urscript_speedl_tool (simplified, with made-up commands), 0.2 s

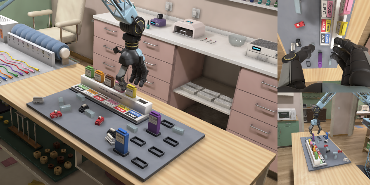R 12 650 1397, 3 100 4, 66 -5 75, 59, tips 0 -42 175, 30 40 178, 0 40 178, -30 40 177. Camera 1692, 3 44 90, 100 -8 0

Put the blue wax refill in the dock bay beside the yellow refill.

speedl(in_tool([-0.137, -0.181, -0.035, 0.00, 0.00, 0.00]), a=5)
rq_move(156)
set_thumb([0.000, 0.000, 0.000])
set_index([0.000, 0.000, 0.000])
set_middle([0.000, 0.000, 0.000])
set_ring([0.000, 0.000, 0.000])
